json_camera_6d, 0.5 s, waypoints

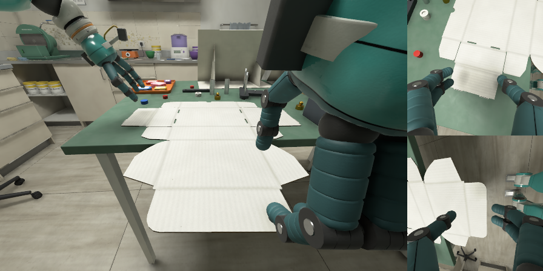R 73 36 146, -1 70 71, -1 71 -70, 63, tips 0 -43 145, 12 37 142, -12 37 142. L -202 -135 435, 48 65 59, 21 56 -80, 80, tips 0 50 146, 12 -48 147, -12 -48 147. Base. Head 0 32. Camera 201, 0 -85 -52
{"right": {"position": [0.073, 0.036, 0.146], "rotation": [1.000, 0.013, -0.002, -0.011, 0.712, -0.702], "gripper": 0.063, "thumb": [0.000, -0.043, 0.145], "index": [0.012, 0.037, 0.142], "middle": [-0.012, 0.037, 0.142]}, "left": {"position": [-0.202, -0.135, 0.435], "rotation": [0.851, -0.509, -0.132, 0.214, 0.565, -0.797], "gripper": 0.080, "thumb": [0.000, 0.050, 0.146], "index": [0.012, -0.048, 0.147], "middle": [-0.012, -0.048, 0.147]}, "base": [0.000, 0.000, 0.000], "head": [0.001, 0.550]}

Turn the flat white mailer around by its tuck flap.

{"right": {"position": [0.073, 0.036, 0.147], "rotation": [1.000, 0.013, -0.002, -0.011, 0.712, -0.702], "gripper": 0.064, "thumb": [0.000, -0.042, 0.141], "index": [0.012, 0.040, 0.141], "middle": [-0.012, 0.040, 0.142]}, "left": {"position": [-0.202, -0.082, 0.469], "rotation": [0.856, -0.499, -0.135, 0.205, 0.568, -0.797], "gripper": 0.084, "thumb": [0.000, 0.051, 0.145], "index": [0.012, -0.050, 0.147], "middle": [-0.012, -0.050, 0.147]}, "base": [0.000, 0.000, 0.000], "head": [0.001, 0.550]}
